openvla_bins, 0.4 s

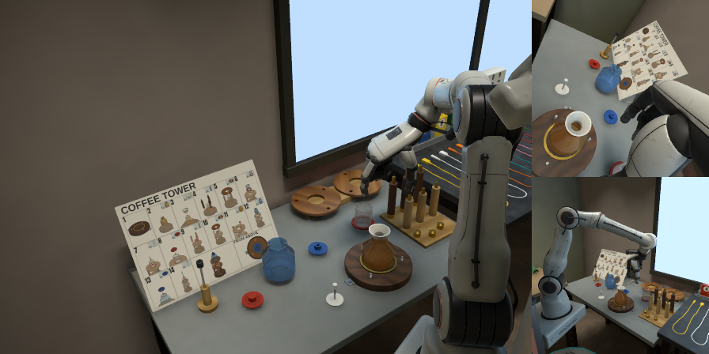R 337 37 1278, 8 85 51, -100 10 0, 66, tips 21 8 177, 21 127 178, 9 62 106, -14 57 94, -30 55 85. Base. Camera 935, -7 -85 -52

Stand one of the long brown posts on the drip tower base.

152 74 168 130 150 142 74 128 138 128 128 115 128 128 128 128 128 128 128 128 128 128 128 128 128
